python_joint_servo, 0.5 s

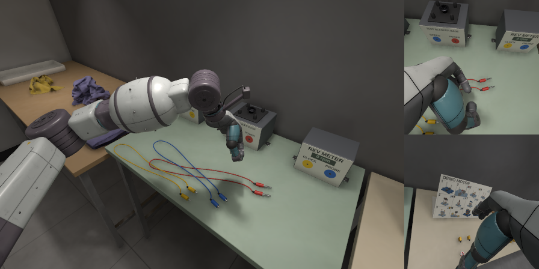R joints 154 57 -80 100 75 -111 68, 714 -366 1269, 0 0 -100, 82 -57 0, 119, tips 21 -14 152, 30 130 154, 6 130 155. L joints 127 48 -75 101 89 -85 88, 770 122 1038, -24 -54 -81, -82 -32 47, 12, tips 24 -35 133, 26 -81 135, 8 -54 93. Torso joints 308. Base. Camera 340 -84 1485, 61 51 -60, 63 -77 -1
right.servo_j([2.688, 0.990, -1.404, 1.749, 1.301, -1.934, 1.190])
right.gripper.move(0.119)
right.move_thumb(0.021, -0.014, 0.152)
right.move_index(0.030, 0.130, 0.154)
right.move_middle(0.006, 0.130, 0.155)
left.servo_j([2.215, 0.832, -1.301, 1.763, 1.547, -1.478, 1.541])
left.gripper.move(0.012)
left.move_thumb(0.024, -0.035, 0.133)
left.move_index(0.026, -0.081, 0.135)
left.move_middle(0.008, -0.054, 0.093)
torso.move(0.308)
base.move(0.000, 0.000, 0.000)

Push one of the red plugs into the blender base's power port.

right.servo_j([2.682, 0.993, -1.406, 1.753, 1.300, -1.929, 1.194])
left.servo_j([2.246, 0.810, -1.355, 1.760, 1.541, -1.469, 1.576])
left.move_index(0.025, -0.081, 0.135)
torso.move(0.312)
